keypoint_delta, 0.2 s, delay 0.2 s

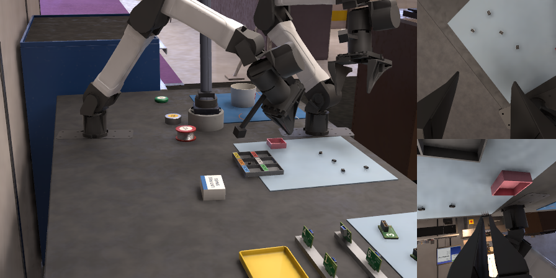R 202 446 1311, 58 69 42, -60 1 80, 9. L 351 343 1311, 2 93 -35, -78 24 58, 75. Camera 502, 0 34 94, 100 -1 0

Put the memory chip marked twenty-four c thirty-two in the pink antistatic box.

R472501542515499455534499455
